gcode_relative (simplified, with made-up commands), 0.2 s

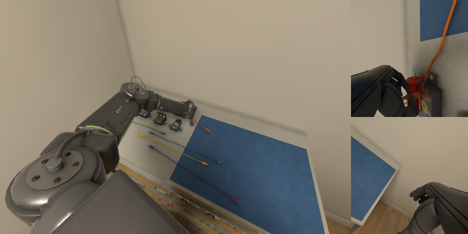R 344 -420 310, 0 0 -100, 100 1 0, 81, tips 13 -10 103, 18 89 104, 3 90 105, -11 90 102, -24 88 86. L 655 373 46, 13 69 -71, -98 18 -1, 1, tips 14 -28 90, 16 -46 92, 5 -38 55, -8 -36 48, -18 -35 44. Base. Head 37 46. Camera 118 47 622, 56 42 -72, 60 -80 0

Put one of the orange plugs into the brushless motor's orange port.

T2 G91 G1 X-1.5 Y-0.5 Z-2.2 A0.5 B-3.1 C0.0 S0.0
